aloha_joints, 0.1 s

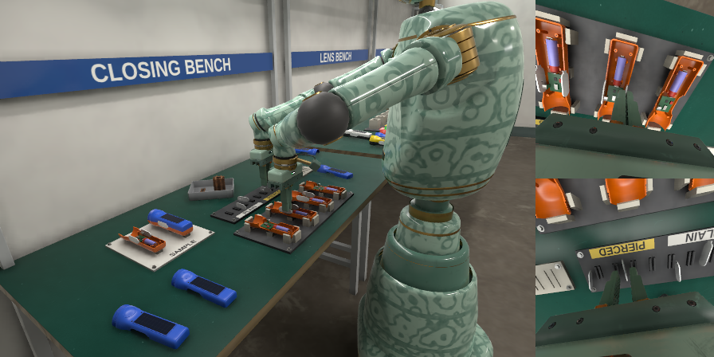R joints 74 2 -85 58 98 -97 103, 536 -5 51, -1 0 -100, 30 95 0, 18. L joints 77 43 -98 108 93 -88 74, 425 187 50, 1 1 -100, 36 93 1, 1. Torso joints 319. Base. Camera 248 1013 452, 25 -90 -35, -97 -25 -5
[1.352, 0.748, -1.717, 1.884, 1.630, -1.541, 1.296, 0.01, 1.294, 0.040, -1.476, 1.004, 1.707, -1.698, 1.795, 0.17, 0.319, 0.000, 0.000, 0.000]

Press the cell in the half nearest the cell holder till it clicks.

[1.352, 0.748, -1.716, 1.884, 1.630, -1.541, 1.296, 0.00, 1.294, 0.042, -1.477, 1.008, 1.704, -1.696, 1.795, 0.17, 0.319, 0.000, 0.000, 0.000]
